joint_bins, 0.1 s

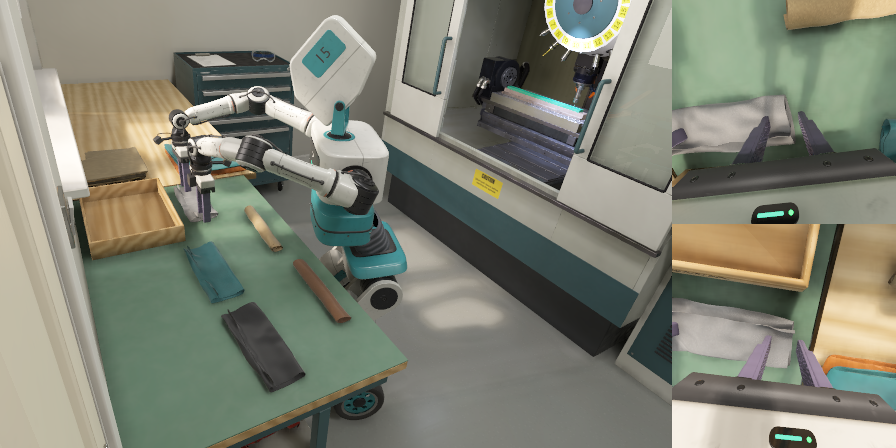R joints 108 33 -124 60 -61 78 -1, 590 -296 17, -2 5 -100, 34 -94 -5, 47. L joints 110 -8 -120 61 125 -71 79, 507 -75 16, 2 -5 -100, -34 94 -5, 53. Torso joints 229. Base. Camera 363 1351 837, -19 -84 -51, -98 17 8

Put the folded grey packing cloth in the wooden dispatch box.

128 128 128 128 128 128 128 94 128 128 128 128 128 128 128 105 128 128 128 128
